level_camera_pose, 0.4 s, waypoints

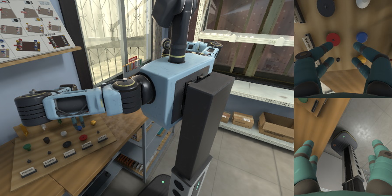R 130 404 982, 0 100 0, 100 0 1, 112, tips 19 -66 131, 19 66 131, -19 66 131, -19 -66 131. L -397 570 647, 1 100 1, -46 0 89, 39, tips 19 28 131, 19 -27 131, -19 -27 131, -19 27 131. Base. Camera 676, 0 52 86, 100 0 0
R533601496500600500600500501112t500500500i500500500m500500500r500500500 L401643412501600501454500589039t500500500i500500500m500500500r500500500 B500500500

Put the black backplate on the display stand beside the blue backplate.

L401642412501600500453500588039t500499500m500501500 B477552575
